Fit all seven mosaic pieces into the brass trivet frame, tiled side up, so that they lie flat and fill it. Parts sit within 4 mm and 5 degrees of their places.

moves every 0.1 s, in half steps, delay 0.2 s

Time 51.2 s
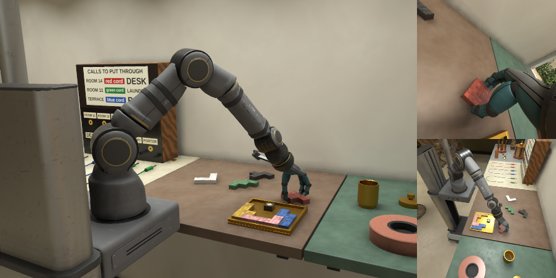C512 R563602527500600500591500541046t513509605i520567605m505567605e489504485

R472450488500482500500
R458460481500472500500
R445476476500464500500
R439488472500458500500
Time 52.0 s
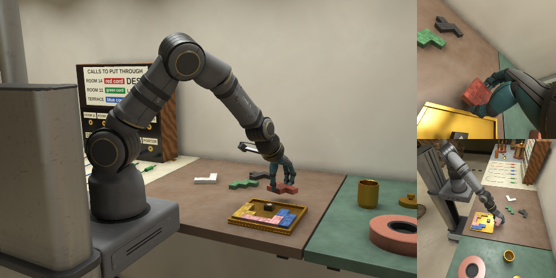C512 R549594520500600500574500567046t513509604i520567605m505567605e484498462

R441504472502458501500
R448508477502462501500
R461510482502472501500
R476510491
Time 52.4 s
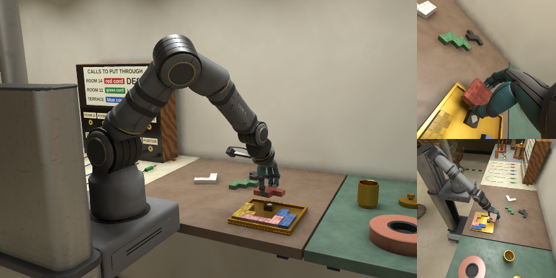C512 R538595515501600500554499584046t512509604i520567605m505567605e483502446

R488506497500492500500
hold
R499500502499498502500
hold
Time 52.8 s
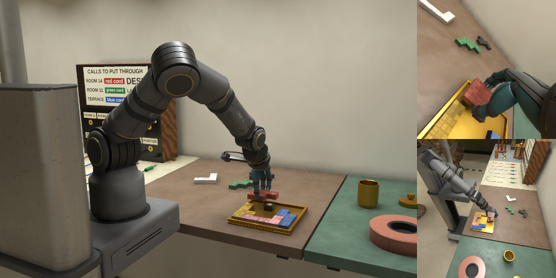C512 R536596514501600500549499587046t512509604i520567605m505567605e483504441

hold
hold
R500500500
R498504499499502498500
R498508499
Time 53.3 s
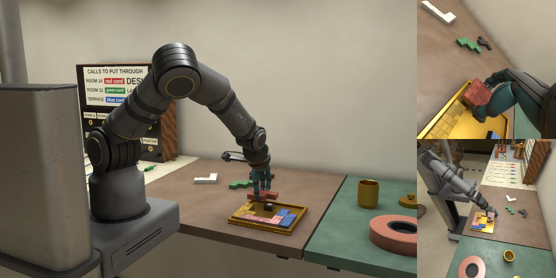C512 R536596514500600500549500587046t512509604i520567605m505567605e483504441

R498508501
R499510502
R499510502
R499510502
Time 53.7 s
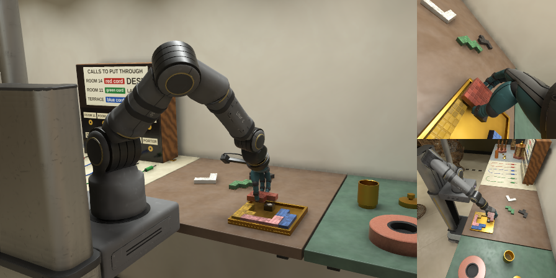C512 R535597514501600500550500587046t512509604i520567605m505567605e483504442

R500510500
R500510500
R502510501
R501510502
